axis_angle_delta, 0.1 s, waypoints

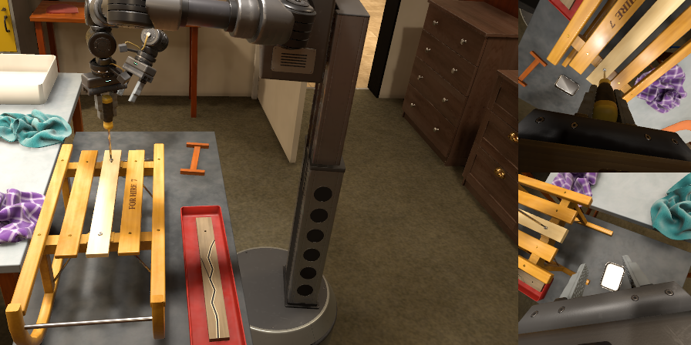R 561 -61 1027, 40 41 -82, 72 -70 0, 62. L 556 191 1084, 0 0 -100, 77 64 0, 29. Base. Camera 177 1481 1744, -4 -84 -54, -100 0 8

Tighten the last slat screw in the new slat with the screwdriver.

right position: 0.0 0.0 0.0; rotation: -0.96 -0.15 -0.24 0.4
left position: 0.0 0.0 0.0; rotation: 0.00 0.00 1.00 40.9; gripper: 0.0
base: 0.0 0.0 0.0
